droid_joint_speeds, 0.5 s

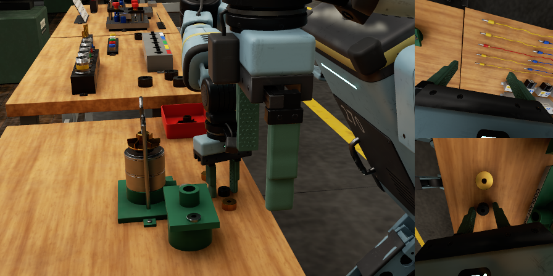R joints 133 29 -116 128 -93 67 -9, 363 -103 14, -1 0 -100, 96 29 -1, 39. L joints 19 119 30 96 121 -102 20, 420 458 327, 0 0 -100, 0 100 0, 110. Torso joints 358. Base. Camera 520 867 516, -12 -92 -37, -99 13 -1

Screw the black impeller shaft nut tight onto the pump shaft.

[0.00, 0.00, 0.00, 0.00, 0.00, 0.00, 0.00, 0.83, 0.00, 0.00, 0.00, 0.00, 0.00, 0.00, 0.00, 0.00, 0.000, 0.000, 0.000, 0.000]
